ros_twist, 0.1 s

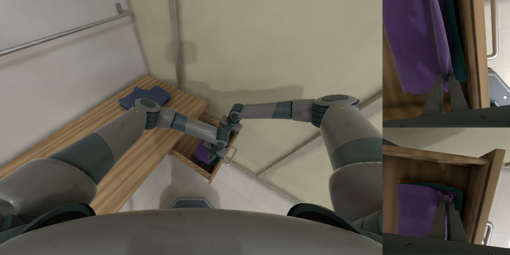R 595 -232 721, 3 5 -100, -57 -82 -6, 5. L 437 -123 720, 3 4 -100, -57 -82 -5, 13. Base. Head 0 54. Camera 129 -1 1482, 58 0 -82, 0 -100 0

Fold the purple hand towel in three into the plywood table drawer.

right_twist: {linear: {x: 0.000, y: 0.000, z: 0.000}, angular: {x: 0.00, y: 0.00, z: 0.00}}
right_gripper: {position: 0.020}
left_twist: {linear: {x: 0.000, y: 0.000, z: 0.000}, angular: {x: 0.00, y: 0.00, z: 0.00}}
left_gripper: {position: 0.020}
cmd_vel: {linear: {x: 0.000, y: 0.000}, angular: {z: 0.00}}
head: {pan: 0.00, tilt: 0.00}
